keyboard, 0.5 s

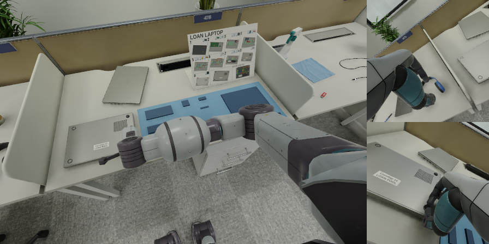R -244 665 289, -15 99 3, -25 -6 97, 0, tips 24 44 133, 27 72 135, 9 55 80. L -675 370 93, -1 100 0, 29 0 -96, 20, tips 21 -30 153, 22 -86 154, 9 -54 93. Base. Head -17 58. Camera 1435, 0 85 53, 100 0 0

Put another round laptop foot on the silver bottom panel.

R> a1 r1 w1 thumb 0 1 -1 index 1 -2 -1 middle 0 0 -1 L> x1
